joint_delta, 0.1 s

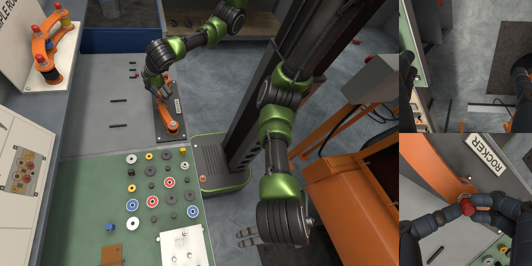R joints -34 -2 95 -28 -89 -104, 397 -40 76, -17 11 -98, -71 68 20, 8, tips 0 -12 128, 12 14 130, -12 13 129. L joints 64 -8 109 -40 -108 -77, 160 541 130, 3 8 -100, -100 7 -2, 126, tips 0 75 145, 12 -74 147, -12 -74 147. Torso joints 825. Base. Camera 419 519 702, -21 -49 -84, -97 20 12

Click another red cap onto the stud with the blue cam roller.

R501499504500495497497t500500500i500499500m500500500 L500500502500499499500 B500500500
